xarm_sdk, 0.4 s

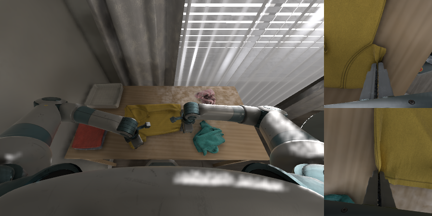R 398 -137 775, 5 1 -100, 100 5 5, 3. L 315 151 779, 4 2 -100, -84 -55 -5, 4. Base. Head 0 57. Camera 124 0 1470, 54 0 -84, 0 -100 0
right.set_servo_cartesian([398.2, -137.0, 774.8, 177.4, -0.3, 93.2])
right.set_gripper_position(17)
left.set_servo_cartesian([314.6, 151.2, 779.2, -177.3, -0.2, -56.9])
left.set_gripper_position(25)
base.move(0.0, 0.0, 0.0)
head.move(-0.1, 57.3)

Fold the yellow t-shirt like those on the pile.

right.set_servo_cartesian([404.3, -136.6, 789.9, 181.7, -0.1, 92.8])
right.set_gripper_position(13)
left.set_servo_cartesian([331.2, 151.6, 821.8, -181.2, 1.0, -61.4])
left.set_gripper_position(19)
